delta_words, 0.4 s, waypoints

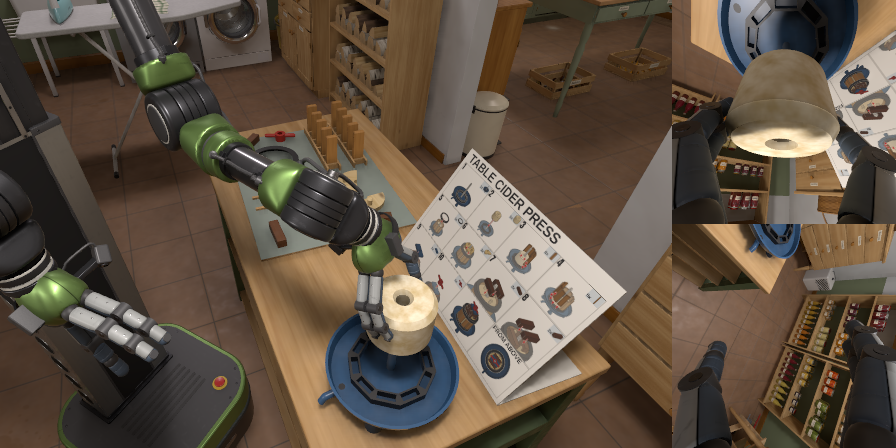R -248 486 293, 72 64 -28, 59 -77 -23, 126, tips 0 -75 146, 12 74 147, -12 74 147. L 104 550 422, 37 89 -27, 60 0 80, 98, tips 0 57 146, 12 -58 147, -12 -57 147. Base. Camera 773, 0 67 74, 100 -1 0

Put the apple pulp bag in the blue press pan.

R right 0t500500500i500500500m500500500 L left 1 down 92 tipaway 0 close 15t500460496i500533499m500533499 B500500500
